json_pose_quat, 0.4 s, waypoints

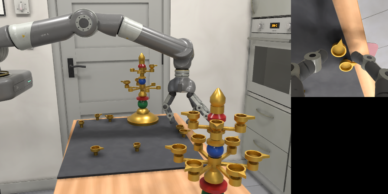R 807 -14 67, -3 -12 -99, 96 -29 0, 44, tips 0 -35 176, 30 124 157, 0 32 178, -30 122 159. Base. Camera 616 -1077 438, 4 97 -25, 100 -5 -2
{"arm": {"position": [0.807, -0.014, 0.067], "rotation": [0.038, 0.803, 0.593, -0.048], "gripper": 0.044, "thumb": [0.000, -0.035, 0.176], "index": [0.030, 0.124, 0.157], "middle": [0.000, 0.032, 0.178], "ring": [-0.030, 0.122, 0.159]}, "base": [0.000, 0.000, 0.000]}

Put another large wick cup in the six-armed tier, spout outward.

{"arm": {"position": [0.806, -0.017, 0.042], "rotation": [0.037, 0.803, 0.593, -0.049], "gripper": 0.030, "thumb": [0.000, -0.027, 0.176], "middle": [0.000, 0.025, 0.178], "ring": [-0.030, 0.125, 0.157]}}
